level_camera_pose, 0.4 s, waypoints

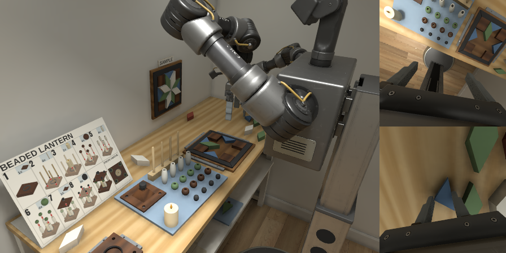R 391 750 1572, 0 100 0, 92 0 -39, 40. L 172 427 935, 0 100 0, 38 0 92, 110. Base. Camera 779, 1 47 88, 100 -3 0
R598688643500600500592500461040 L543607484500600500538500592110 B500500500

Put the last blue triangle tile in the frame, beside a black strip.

R594677632500600500592500460031
